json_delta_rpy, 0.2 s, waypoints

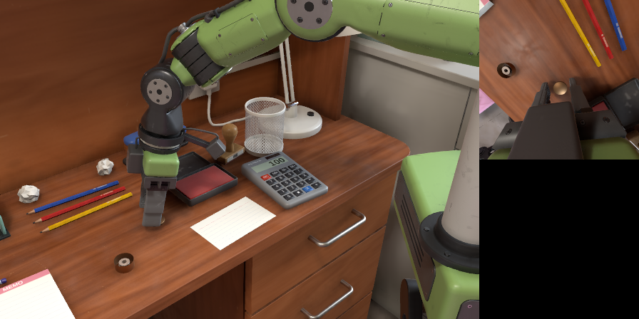R 174 551 785, -7 19 -98, 94 34 0, 40. Camera -459 350 1285, 85 7 -53, 9 -100 0

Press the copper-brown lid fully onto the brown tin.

{"arm": {"position": {"x": -0.2, "y": -0.6, "z": -8.1}}}
